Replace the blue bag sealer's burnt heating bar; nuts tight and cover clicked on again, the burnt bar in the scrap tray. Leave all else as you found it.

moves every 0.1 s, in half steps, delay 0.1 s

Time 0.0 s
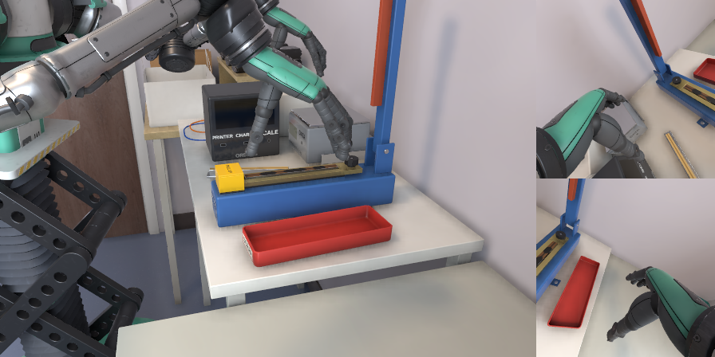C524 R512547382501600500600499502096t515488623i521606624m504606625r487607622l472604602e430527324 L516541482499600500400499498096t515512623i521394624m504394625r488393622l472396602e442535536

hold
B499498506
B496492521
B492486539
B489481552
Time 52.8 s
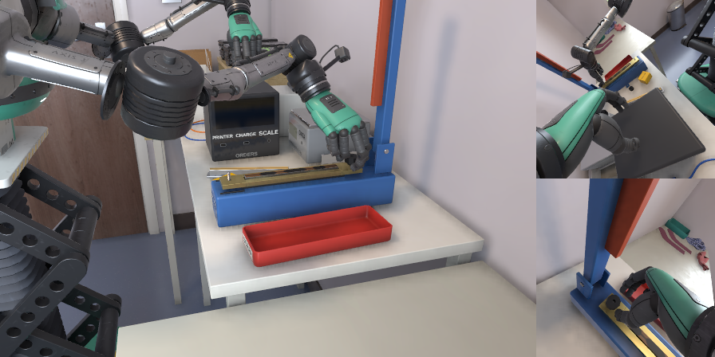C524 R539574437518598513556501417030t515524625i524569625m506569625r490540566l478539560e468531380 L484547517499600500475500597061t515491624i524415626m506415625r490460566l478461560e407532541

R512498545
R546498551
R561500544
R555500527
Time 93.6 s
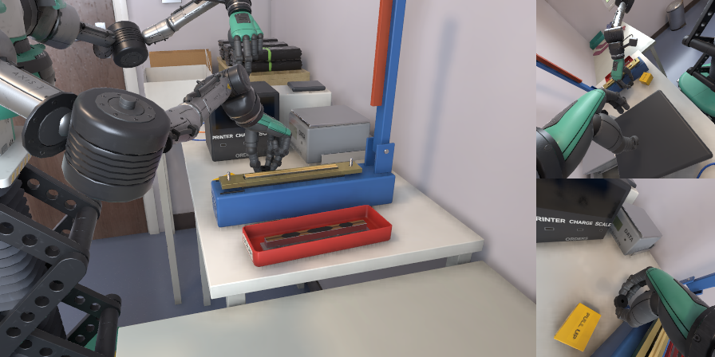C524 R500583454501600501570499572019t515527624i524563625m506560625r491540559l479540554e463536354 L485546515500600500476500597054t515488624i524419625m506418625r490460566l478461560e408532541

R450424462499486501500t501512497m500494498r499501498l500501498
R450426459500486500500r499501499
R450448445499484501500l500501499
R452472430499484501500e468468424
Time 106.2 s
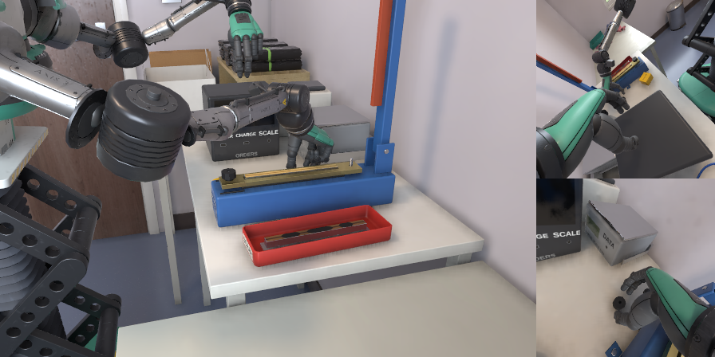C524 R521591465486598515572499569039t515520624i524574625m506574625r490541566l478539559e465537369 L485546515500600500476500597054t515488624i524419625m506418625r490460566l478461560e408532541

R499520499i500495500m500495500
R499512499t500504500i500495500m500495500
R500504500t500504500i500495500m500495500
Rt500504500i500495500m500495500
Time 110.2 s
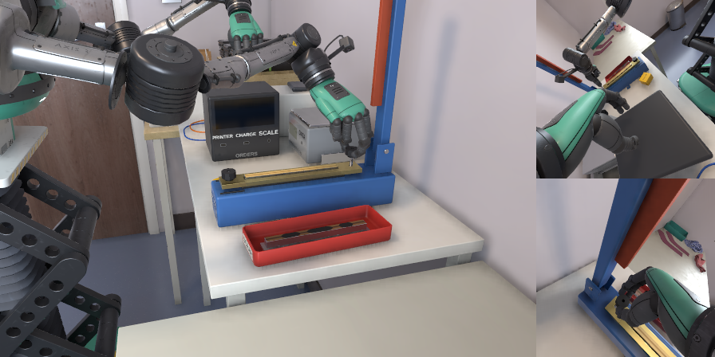C524 R544569442517598511555500417021t515527624i524563626m506563625r490543556l478542551e468526391 L485546515500600500476500597054t515488624i524419625m506418625r490460566l478461560e408532541

R500506503
R499508501
R500508500
R500510500
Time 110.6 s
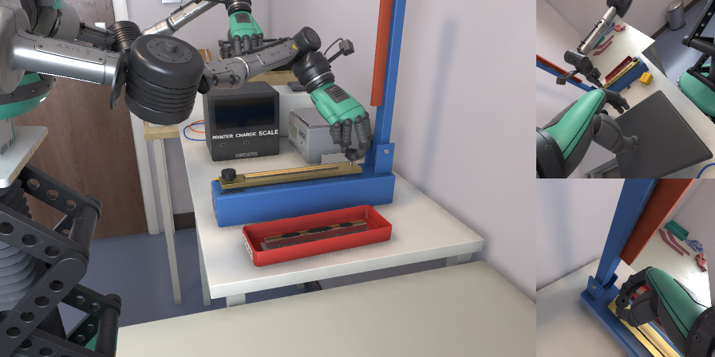C524 R544571442517598511555500417020t515527624i524563626m506563625r490543556l478542551e467527392 L485546515500600500476500597054t515488624i524419625m506418625r490460566l478461560e408532541

R500510500
R500510500
R500508500
R499506499
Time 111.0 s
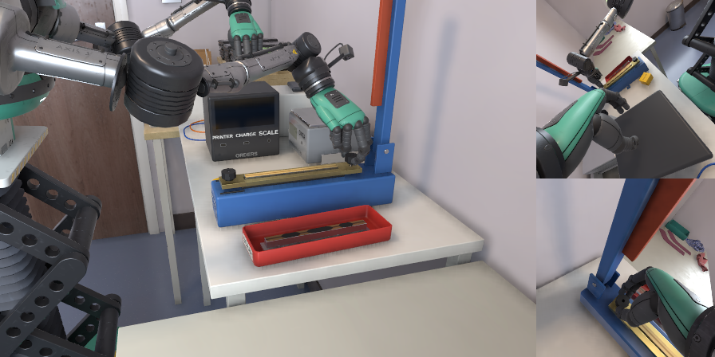C524 R544574442517598511555500417020t515527624i524563626m506563625r490543556l478542551e467528393 L485546515500600500476500597054t515488624i524419625m506418625r490460566l478461560e408532541

hold
R500504500
Rt501510498m500495499
Rt502511497i499495498
Rt502512497i499494498m500494498
Rt501509498i499496499m500495498
Rt500503500i500499500m500499500
R500504500t500499500i500501500m500501500
R499504501501500499500t500499500i500501500m500502500
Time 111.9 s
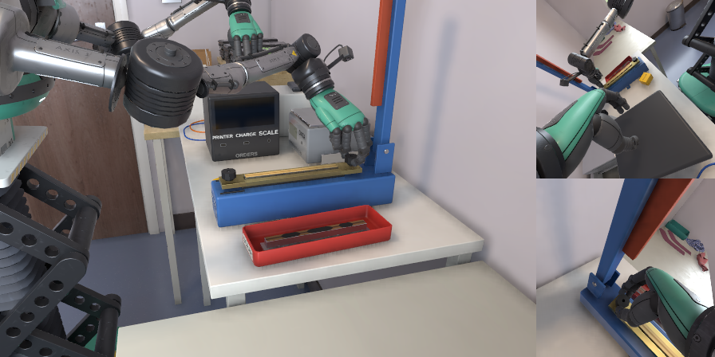C524 R544574442517598511555500417021t515527624i524563625m506564626r490543556l478542551e467528393 L485546515500600500476500597054t515488624i524419625m506418625r490460566l478461560e408532541

R497504500503500497500t500498500i500502500m500502500
R490500482t500497500i500503500m500502500
R490498468t500496500i500504500m500503500
R517496491t500498500
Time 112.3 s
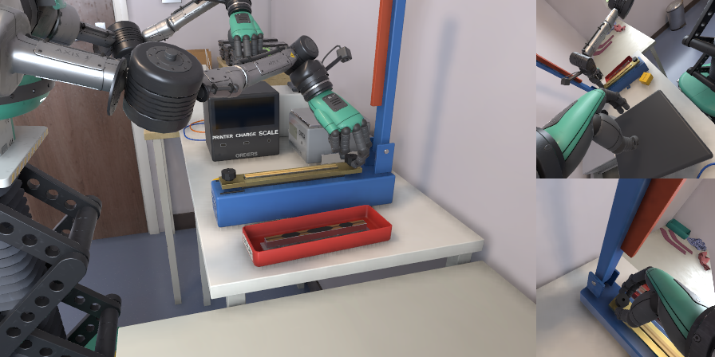C524 R543574440519597512555500417027t515524625i524566625m506566626r490543556l478542551e467530387 L485546515500600500476500597054t515488624i524419625m506418625r490460566l478461560e408532541

R544498529
R537498545
R506498540t503505499
R473498519i500501500m500501500r500499502l500499501
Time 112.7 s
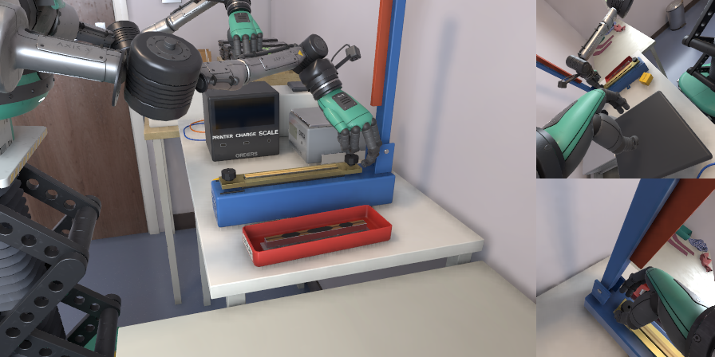C524 R549574445518598512555500416031t515522625i523568625m506568626r490543556l478542551e465525400 L485546515500600500476500597054t515488624i524419625m506418625r490460566l478461560e408532541

R449498489i501502500e512528436
R438504464 L500498497
R446504455m499494498r500500501l500500501
R471502458i499495499
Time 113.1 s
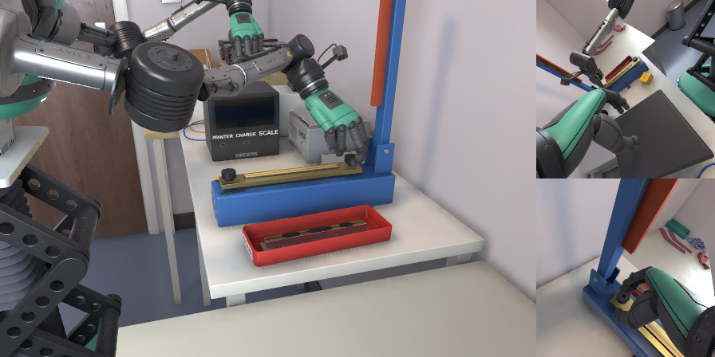C524 R539574442519597512555500417033t516524624i525574626m507570626r490542558l478541552e467532385 L486546515500600500476500597054t515488624i524419625m506418625r490460566l478461560e408532541

R517500474r500500502l501500502
R551500497t500500501i500499500r500498503l501499504
R565500528r500498504l500500503
R553498549r500498503l500500503
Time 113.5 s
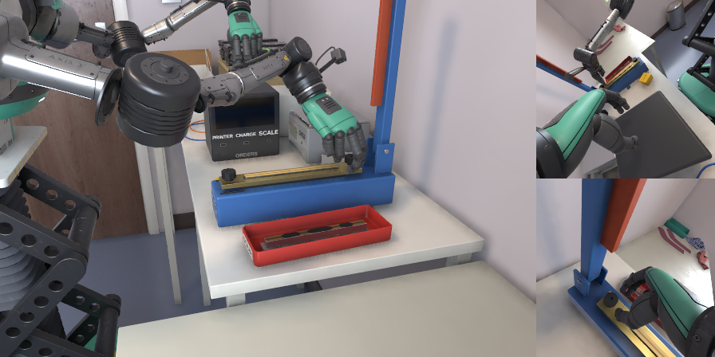C524 R544575438518598512555500417033t512522624i524569625m506569625r490540561l478540555e467529390 L485546515500600500476500597054t515488624i524419625m506418625r490460566l478461560e408532541

R521498549t507506500r500500502l500500502
R483500537r500500502
R455498509501498499500
R438500478r500500502l501500501e514536421
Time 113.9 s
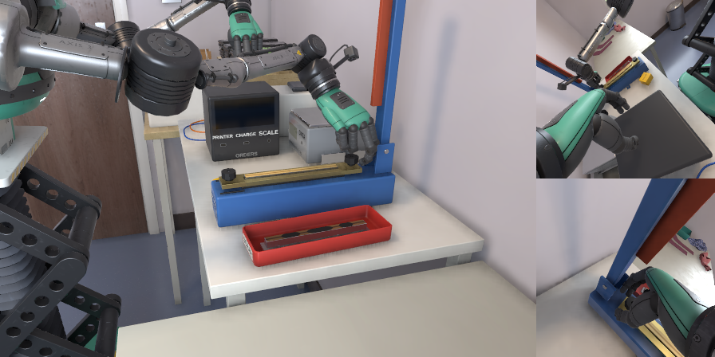C524 R546574447519597512555500417032t515524624i524569625m507574626r490540564l478540557e466528396 L485546515500600500476500597054t515488624i524419625m506418625r490460566l478461560e408532541

R445504456t499500500r500501501e512532414
R466504452m499492498l500499501e505520432
R508500463i498493499m500498500l500499501
R547498484i499498500m500500501r500500501
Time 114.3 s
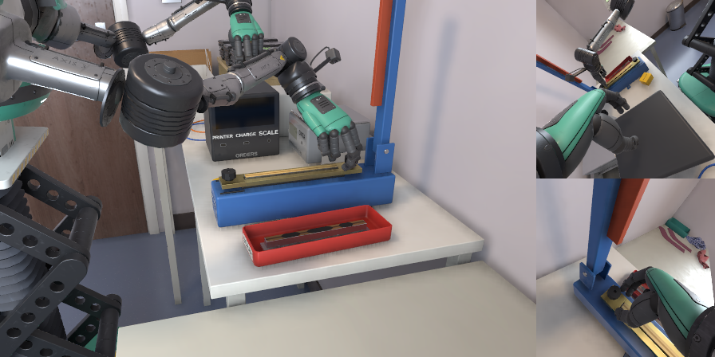C524 R538575439519597513556500417030t515525624i524570626m506569625r490540565l479540558e467532383 L485546514500600500476500597054t515488624i524419625m506418625r490460566l478461560e408532541

R561502518m500501501
R553500546i500501500m500501500
R523498554t509504500
R486498545t509507500
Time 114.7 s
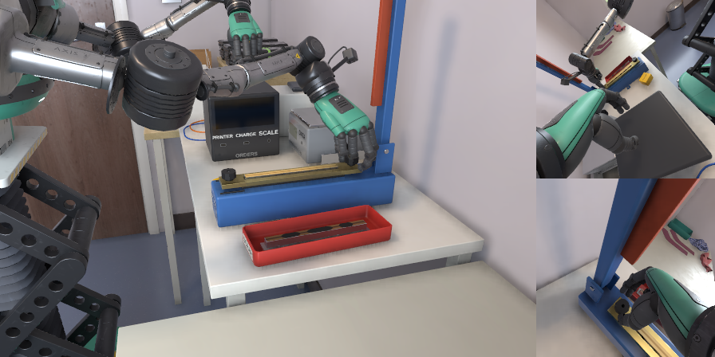C524 R548575442517598513556501417035t509519625i523569625m506569626r490540566l479539559e467527394 L485546515500600500476500597054t515488624i524419625m506418625r490460566l478461560e408532541

R452498517t502502500i501500500
R435500483
R443502455m498490498e511532415
R466502446m498489498e508518426
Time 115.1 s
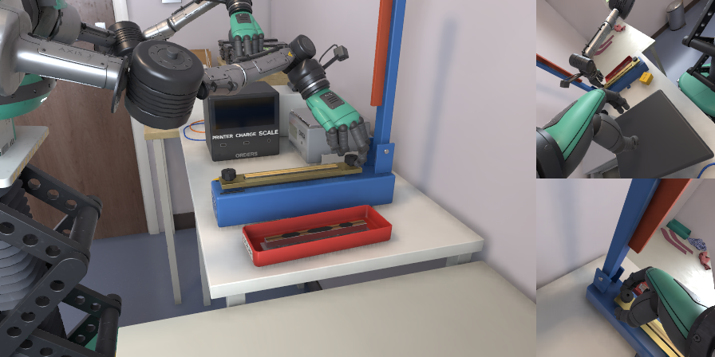C524 R542574445519597512556500417037t516525625i526576626m507578627r490540566l479539559e466530392 L486546515500600500476500597054t515488624i524419625m506418625r490460566l478461560e408532541

R510500459i498490499m500497500e507500465
R548500483i499498500m501500500
R562500519m500502500
R554500545
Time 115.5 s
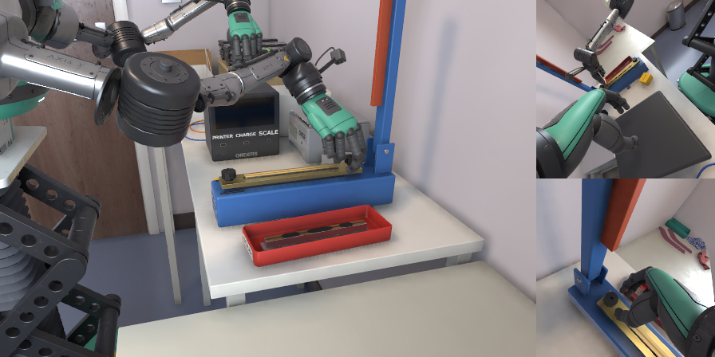C524 R542575437518597513556500417029t515524625i524568625m506568625r490540566l479539559e468531384 L485546515500600500476500597054t515488624i524419625m506418625r490460566l478461560e408532541

R521498552m500501500
R485498544t507507499
R452498517t501502500i501501500
R436500485
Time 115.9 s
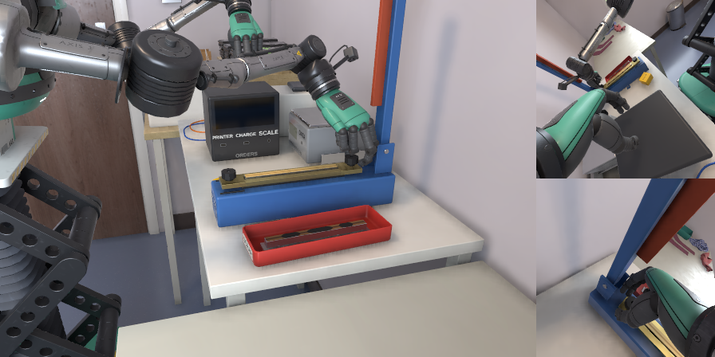C524 R547575447518598513556501417030t515524624i523569626m506571626r490540566l479539559e466526399 L485546515500600500476500597054t515488624i524419625m506418625r490460566l478461560e408532541

R445502456t499499500m498490498
R466502446i498492499m498489498
R510498459i498490498m499497499e507498465
R548500483i499497499e507478510
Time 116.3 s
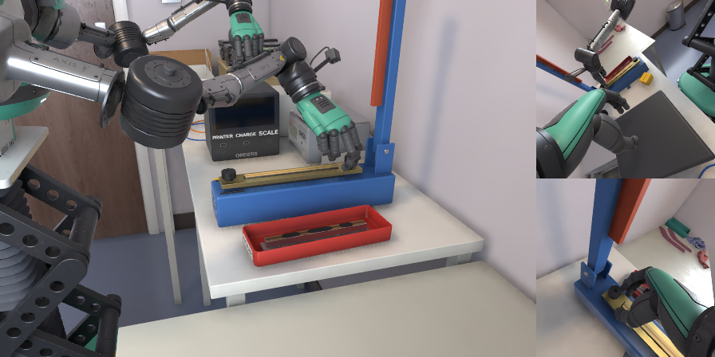C524 R538575440519597513556500417030t515524624i524571626m506569625r490540566l479539559e467533384 L485546514500600500476500597054t515488624i524419625m506418625r490460566l478461560e408532541

R561500518i500501500m501501500
R551500545
R523498554t508505500
R486500545t507507500m500501500
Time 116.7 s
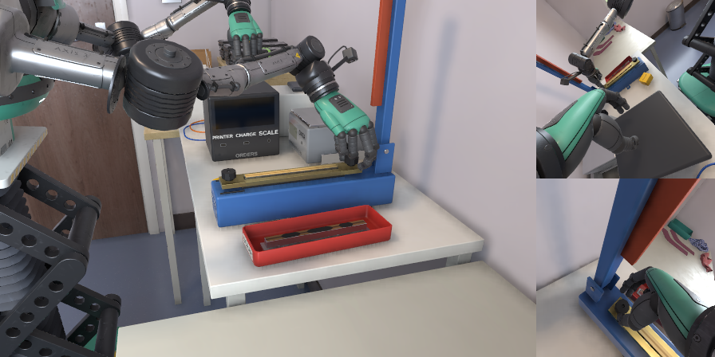C524 R548575442518598513556501417035t510518624i524569625m506568625r490540566l479539559e467527394 L485546515500600500476500597054t515488624i524419625m506418625r490460566l478461560e408532541

R452498517t501502500
R435500483
R443502455m498490498
R466502446i498492499m498489498
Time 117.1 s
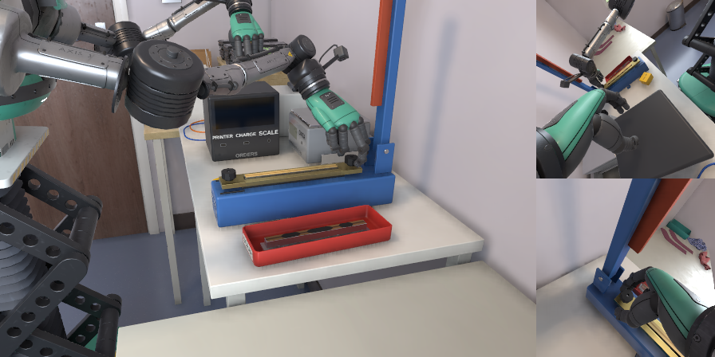C524 R542574445519597512556500417037t516525624i526577626m507578627r490540566l479539559e467530392 L486546515500600500476500597054t515488624i524419625m506418625r490460566l478461560e408532541

R510498459i498490499m500497500
R548500483i499497500m500501500e506478511
R562502519i499500500
R554500545i500501500m500501500
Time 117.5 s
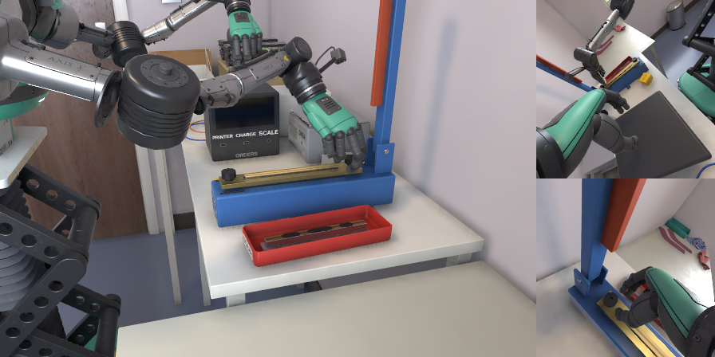C524 R542575437518597513556500417028t515525624i523568625m506568625r490540566l479539559e467531384 L485545515500600500476500597054t515488624i524419625m506418625r490460566l478461560e408532541

R521498552
R485498544t507507500
R452498517t502502500
R436500485t500501500
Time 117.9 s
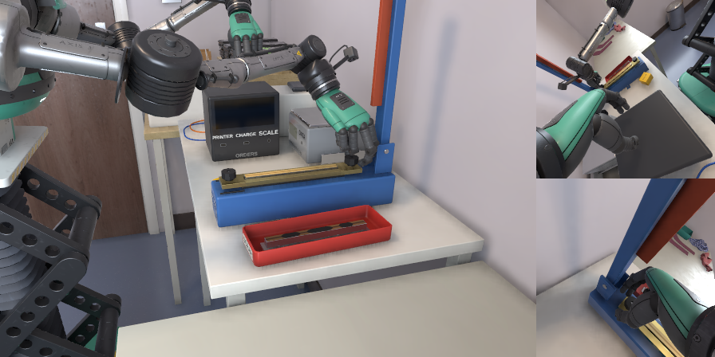C524 R547575447518598513556500417031t515524624i523569625m506571626r490540566l479539559e466526399 L485546515500600500476500597054t515488624i524419625m506418625r490460566l478461560e408532541

R445502456t499500500m499490498
R466502446m499489498
R510498459i498491499m500497500e507498465
R548500483i500498500m500501500e506478511
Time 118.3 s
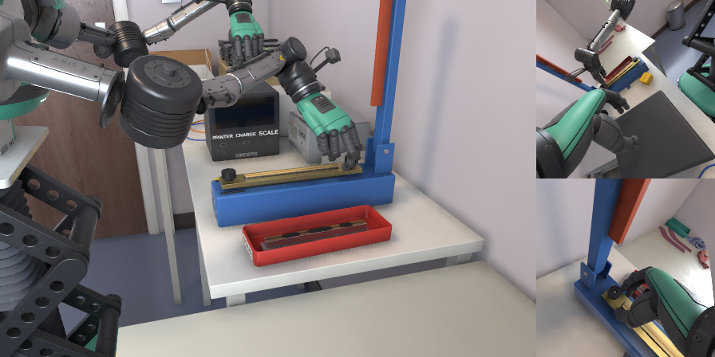C524 R538575440519597513556500417030t515525625i524571626m506569625r490540566l479539559e467533384 L485546514500600500476500597054t515488624i524419625m506418625r490460566l478461560e408532541

R561500518e502468561
R551500545i500501500
R523498554t508504500
R490500544t508507499
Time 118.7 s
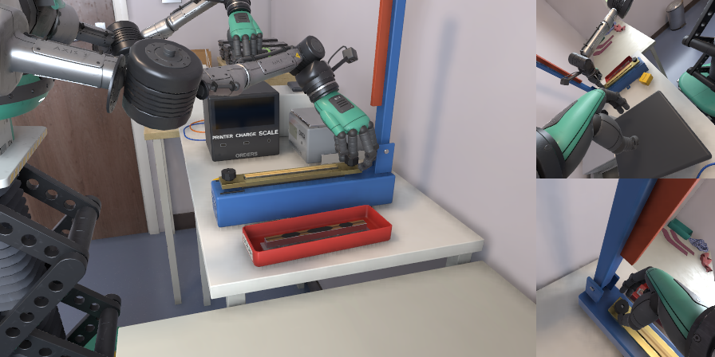C524 R548575442517598513556501417035t509519625i524569626m506569625r490540566l479539559e467527394 L485546515500600500476500597054t515488624i524419625m506418625r490460566l478461560e408532541

R475500509t502502500
R476500473
R484500470t499499500m499496499
R493498487m499496499
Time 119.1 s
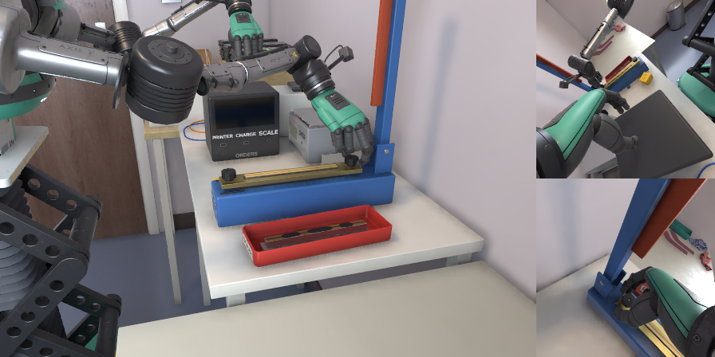C524 R545575444518597513556500417031t516525624i523569625m507572626r490540566l479539559e467528394 L485546515500600500476500597054t515488624i524419625m506418625r490460566l478461560e408532541

Rm500499500
hold
R500500497
R498500476
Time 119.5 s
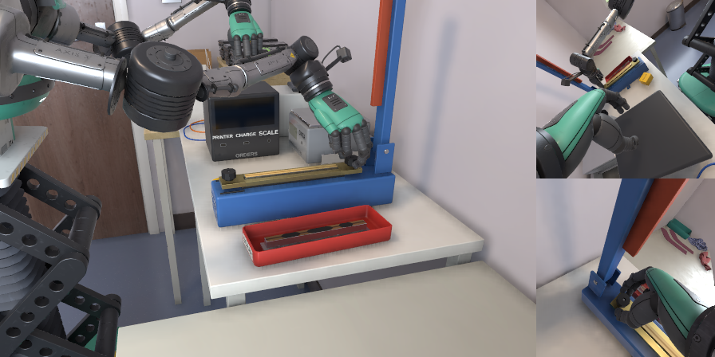C524 R544575443518597513556500417030t516524624i523569625m506569625r490540566l479539559e467529392 L485546515500600500476500597054t515488624i524419625m506418625r490460566l478461560e408532541

R503500460499502501500
R523500491
R538498532t499505500
R520498551t503509500
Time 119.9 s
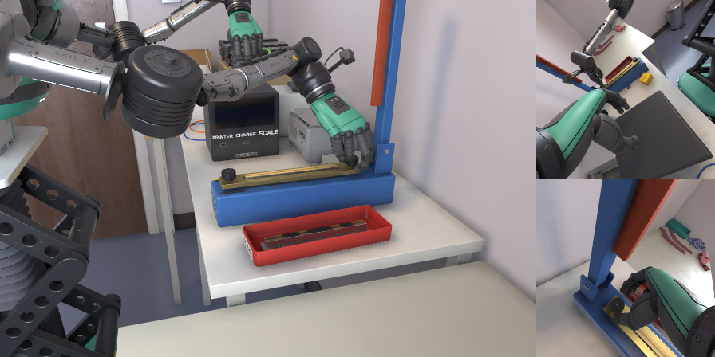C524 R545575439517598512555501417037t512517625i523569625m506569625r490540566l479539559e467529390 L485546515500600500476500597054t515488624i524419625m506418625r490460566l478461560e408532541

R485500547t503509499
R453500519t501502500
R435498483e512534428
R443502455t500498500m498490497e514532412
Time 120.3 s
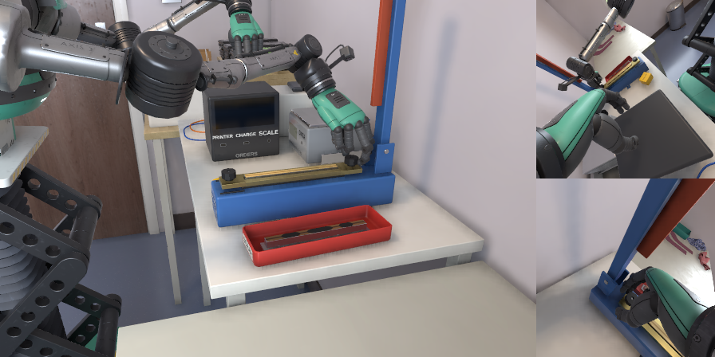C524 R545575447518598512555500417032t515526624i523569625m508578627r490540566l479539559e466527398 L486546515500600500476500597054t515488624i524419625m506418625r490460566l478461560e408532541

R466502446i498492499m498488497
R511498460i498490499m500497499
R549498484i500498499m500501500
R562500519
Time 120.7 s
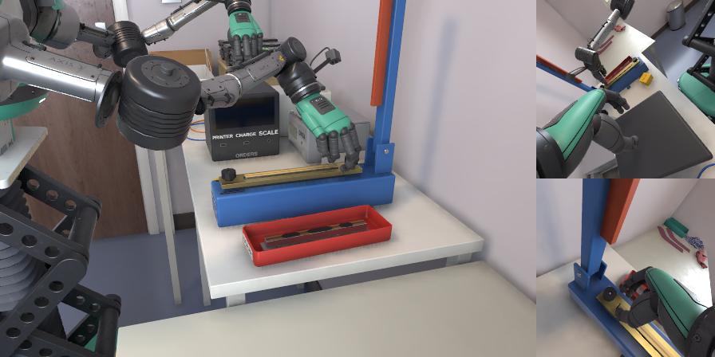C524 R539575438518598512555500417028t515524624i523569625m506567625r490540566l479539559e467532383 L485545515500600500476500597054t515488624i524419625m506418625r490460566l478461560e408532541

R554500545i500501500
R521498552
R483498545t507507500
R452498517t502502500i501500500
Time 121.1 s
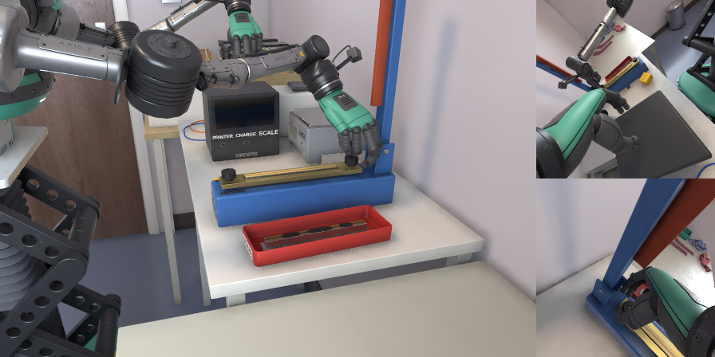C524 R548575446517598512555500417031t514523624i523569625m506569625r490540566l479539559e465526400 L485546515500600500476500597054t515488624i524419625m506418625r490460566l478461560e408532541

R436500485m500498500
R445502456t499500500m499489498e512532414
R466502446m499488498
R507500459i497490499m500497499
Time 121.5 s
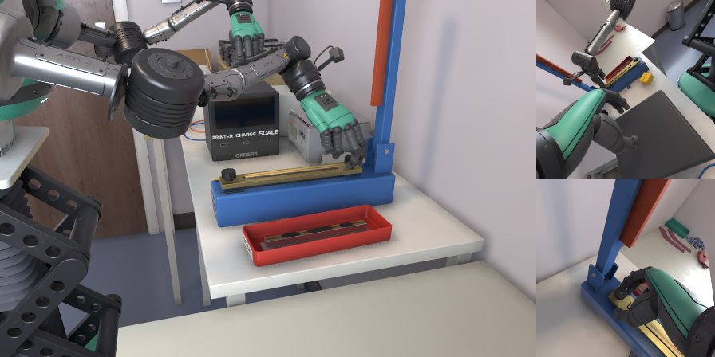C524 R539575443518598512555500417034t516525624i526577626m506571626r490540566l479539559e467531388 L486546514500600500476500597054t515488624i524419625m506418625r490460566l478461560e408532541

R548500483i499497500m500501500
R564500518i499500500
R554500545i500501500
R521498552t508504500
